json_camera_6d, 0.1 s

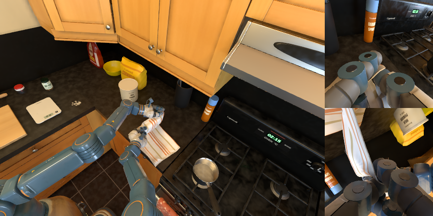R -118 125 899, 16 -53 83, -73 -63 -26, 0, tips 0 4 110, 23 0 115, -22 -8 110. L -12 29 980, 90 15 42, 28 54 -79, 0, tips 0 -1 113, 22 -5 118, -22 -5 117. Camera 1870, 8 -67 -74
{"right": {"position": [-0.118, 0.125, 0.899], "rotation": [-0.665, 0.565, 0.489, -0.729, -0.632, -0.263], "gripper": 0.000, "thumb": [0.000, 0.004, 0.110], "index": [0.023, 0.000, 0.115], "middle": [-0.022, -0.008, 0.110]}, "left": {"position": [-0.012, 0.029, 0.980], "rotation": [0.347, -0.826, -0.445, 0.275, 0.543, -0.793], "gripper": 0.000, "thumb": [0.000, -0.001, 0.113], "index": [0.022, -0.005, 0.118], "middle": [-0.022, -0.005, 0.117]}}

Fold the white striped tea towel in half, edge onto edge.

{"right": {"position": [-0.104, 0.157, 0.903], "rotation": [-0.775, 0.462, 0.431, -0.609, -0.728, -0.314], "gripper": 0.000, "thumb": [0.000, 0.013, 0.102], "index": [0.015, -0.010, 0.107], "middle": [-0.016, -0.011, 0.108]}, "left": {"position": [0.006, 0.060, 0.981], "rotation": [0.347, -0.823, -0.451, 0.275, 0.549, -0.789], "gripper": 0.000, "thumb": [0.000, -0.013, 0.103], "index": [0.015, 0.006, 0.111], "middle": [-0.016, 0.005, 0.110]}}
